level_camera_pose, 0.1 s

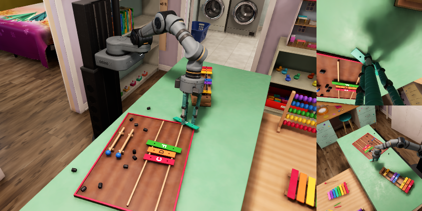R 141 641 789, -6 96 -27, 72 23 66, 38. Base. Camera 665, 1 58 81, 100 -2 0
R535660447494596473572523566038 B500500500

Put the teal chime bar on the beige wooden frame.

R535658448494596473571523566031
